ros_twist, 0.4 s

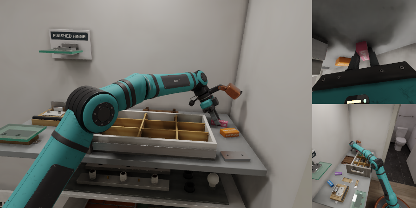R 774 -671 19, -18 -53 -83, 95 -31 -1, 25. Base. Camera -139 -471 398, 94 11 -32, 13 -99 3

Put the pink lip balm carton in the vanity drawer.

twist: {linear: {x: -0.049, y: 0.024, z: 0.096}, angular: {x: -0.01, y: -0.02, z: 0.06}}
gripper: {position: 0.024}
cmd_vel: {linear: {x: 0.000, y: 0.000}, angular: {z: 0.000}}
